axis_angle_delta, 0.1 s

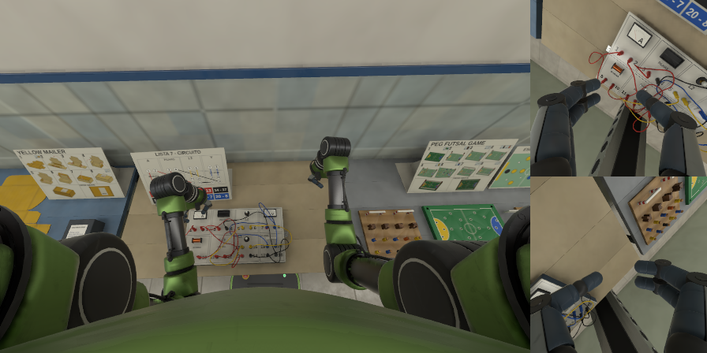R 445 -261 257, -31 -40 -86, -41 -76 50, 39, tips 0 -29 130, 12 28 131, -12 28 131. L 337 273 252, -19 24 -95, 46 -84 -30, 50, tips 0 34 146, 12 -33 146, -12 -33 147. Base. Head 0 62. Camera 96 0 1024, 47 0 -88, 0 -100 0

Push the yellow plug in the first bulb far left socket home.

right position: 0.0 0.0 0.0; rotation: -0.95 0.32 -0.02 0.1; gripper: 3.9; thumb: 0.0 0.0 0.0; index: 0.0 0.0 0.0; middle: 0.0 0.0 0.0
left position: 1.4 7.3 0.0; rotation: 0.11 0.10 0.99 16.1; gripper: 5.0; thumb: 0.0 -0.1 0.0; index: 0.0 0.0 0.0; middle: 0.0 0.0 0.0
base: 0.0 0.0 0.0
